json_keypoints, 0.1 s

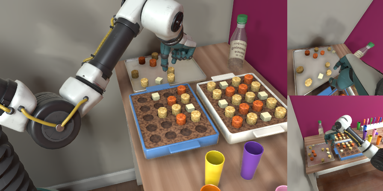R 594 -289 81, -2 21 -98, 100 7 0, 16, tips 15 25 124, 15 69 126, 7 43 73, -10 40 65, -22 39 59. Base. Camera 71 -700 487, 55 56 -61, 67 -74 -8
{"arm": {"points": [596.6, -314.7, 197.9, 576.2, -290.7, 80.7, 612.4, -288.0, 80.6], "thumb": [15.1, 24.8, 124.3], "index": [15.3, 69.2, 125.6], "middle": [6.7, 43.1, 73.4], "ring": [-9.8, 40.3, 64.9], "little": [-21.6, 39.3, 58.6]}, "base": [0.0, 0.0, 0.000]}

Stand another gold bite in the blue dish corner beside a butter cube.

{"arm": {"points": [625.1, -271.7, 196.0, 605.0, -247.2, 78.8, 641.4, -245.2, 78.7], "thumb": [15.4, 25.4, 124.3], "index": [15.3, 68.3, 125.5], "middle": [6.7, 43.4, 73.8], "ring": [-9.9, 40.3, 65.7], "little": [-21.3, 39.3, 58.6]}, "base": [0.0, 0.1, 0.000]}
